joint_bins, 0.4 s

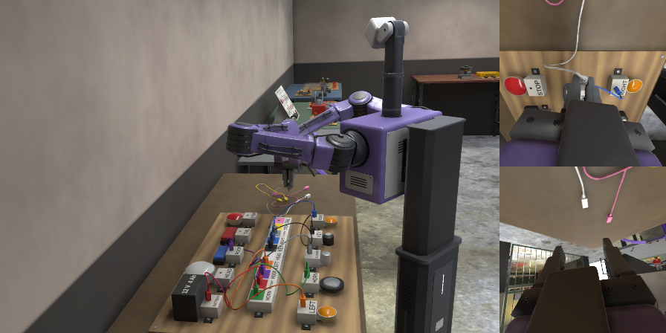R joints 102 3 65 80 -42 -130 22, 504 -73 133, 8 -61 -79, 99 13 0, 67. L joints 108 51 72 127 -58 -90 40, 401 134 152, 5 -7 -100, -87 -50 0, 12. Torso joints 744. Base. Camera -845 1318 749, 75 -60 -29, -63 -77 -4

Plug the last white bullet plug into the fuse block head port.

90 100 106 78 102 129 120 71 128 129 129 128 128 127 128 0 127 128 128 128
